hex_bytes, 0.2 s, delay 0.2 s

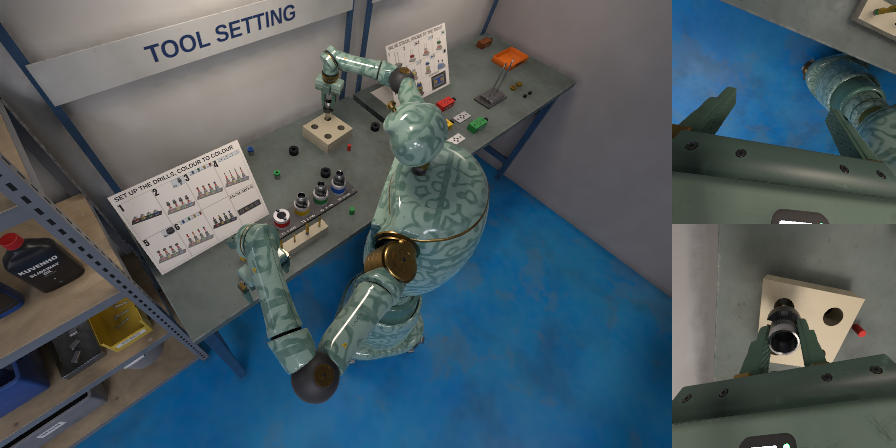R 32 934 1257, 0 100 0, 94 0 -34, 32. L -121 827 360, 0 100 0, 70 0 72, 110. Base. Camera 1069, 6 83 56, 100 -7 0

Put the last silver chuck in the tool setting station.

57482F7647FE7EC81CFF4800800800800800800000800800800
